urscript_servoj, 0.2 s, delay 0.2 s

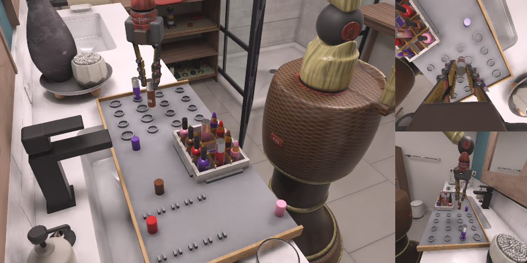R joints 19 10 27 89 0 52 -71, 570 -189 182, 1 -1 -100, 78 -62 1, 23. Torso joints 249. Base. Camera 874 585 648, -40 -67 -63, -86 52 0
servoj([0.3367, 0.1760, 0.4796, 1.5579, -0.0030, 0.9151, -1.2332])
rq_move(210)
set_torso([0.249])
set_base([0.000, 0.000, 0.0000])

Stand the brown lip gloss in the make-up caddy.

servoj([0.2228, 0.0013, 0.4988, 1.7231, -0.0028, 0.9153, -1.4276])
rq_move(220)
set_base([0.000, 0.000, 0.0001])
